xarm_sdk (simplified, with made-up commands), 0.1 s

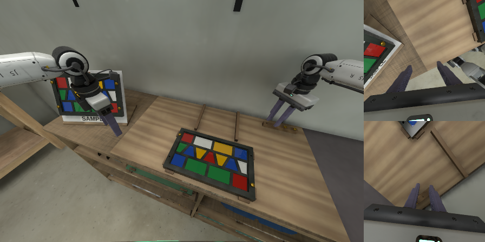R 547 -433 89, 0 1 -100, 94 34 0, 30. L 481 286 123, 0 0 -100, -65 -76 0, 82. Base. Head 0 46. Camera 151 0 500, 70 0 -72, 0 -100 0
right.set_servo_cartesian([547.3, -432.6, 89.3, 179.9, -0.3, 109.8])
right.set_gripper_position(202)
left.set_servo_cartesian([481.3, 286.2, 123.1, -179.9, -0.1, -40.4])
left.set_gripper_position(542)
base.move(0.0, 0.0, 0.0)
head.move(-0.1, 45.9)

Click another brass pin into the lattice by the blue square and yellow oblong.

right.set_servo_cartesian([552.8, -485.1, 87.2, 179.8, 0.0, 109.7])
left.set_servo_cartesian([481.3, 286.1, 123.0, -179.9, -0.1, -40.4])
